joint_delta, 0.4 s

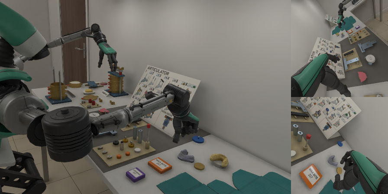R joints 127 82 -107 91 101 -60 -16, 564 -444 118, 0 -4 -100, 93 37 -1, 22, tips 16 21 109, 16 73 110, 6 43 73, -10 40 65, -21 39 58. L joints 123 44 -87 68 125 -85 -46, 597 190 261, -1 0 -100, -25 97 0, 96, tips 15 12 123, 24 -105 125, 6 -105 126, -10 -40 66, -21 -39 59. Torso joints 155. Base. Camera 2 -949 513, 58 75 -31, 80 -60 6

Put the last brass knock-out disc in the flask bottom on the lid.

R440381423321573629441509t500493498i499506498m500500501r500500501l500500501 L501500500500500499501500t500501500i500500500m500500500r500500500l500500500 B500500500
